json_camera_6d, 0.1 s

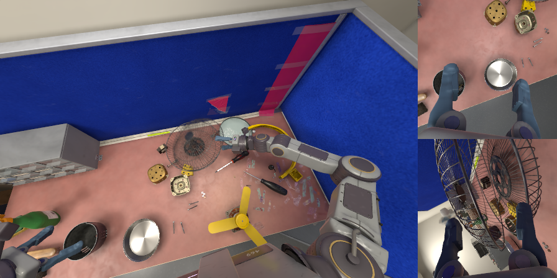R 57 20 659, -88 2 48, 41 52 74, 72. L -351 241 339, 11 0 99, 93 36 -10, 72. Base. Head -17 66. Camera 751, 0 -41 -91
{"right": {"position": [0.057, 0.020, 0.659], "rotation": [0.236, -0.852, 0.468, 0.415, 0.524, 0.744], "gripper": 0.072}, "left": {"position": [-0.351, 0.241, 0.339], "rotation": [0.358, -0.933, -0.038, 0.927, 0.360, -0.104], "gripper": 0.072}, "base": [0.000, 0.000, 0.000], "head": [-0.292, 1.149]}

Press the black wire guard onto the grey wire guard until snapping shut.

{"right": {"position": [0.062, 0.029, 0.674], "rotation": [0.232, -0.854, 0.466, 0.440, 0.519, 0.733], "gripper": 0.072}, "left": {"position": [-0.351, 0.241, 0.339], "rotation": [0.358, -0.933, -0.038, 0.927, 0.360, -0.103], "gripper": 0.072}, "base": [0.000, 0.000, 0.000], "head": [-0.291, 1.149]}
